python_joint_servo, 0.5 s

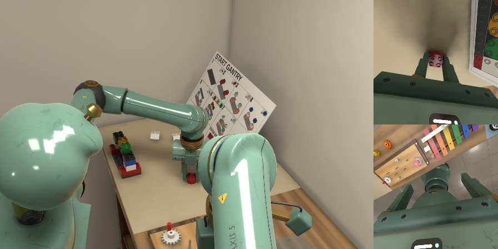R joints 138 27 -85 105 -99 126 -141, 403 -83 319, 0 0 -100, 0 -100 0, 110. L joints 76 89 -73 104 115 -95 122, 424 503 20, 1 0 -100, 98 -22 1, 30. Torso joints 214. Base. Camera 304 -441 821, 9 84 -54, 99 -10 1
right.servo_j([2.406, 0.474, -1.476, 1.838, -1.729, 2.197, -2.466])
right.gripper.move(0.110)
left.servo_j([1.329, 1.547, -1.275, 1.820, 2.010, -1.653, 2.124])
left.gripper.move(0.030)
torso.move(0.214)
base.move(0.000, 0.000, 0.000)

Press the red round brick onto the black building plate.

left.servo_j([1.402, 1.750, -1.209, 1.901, 2.186, -1.806, 2.177])
left.gripper.move(0.000)
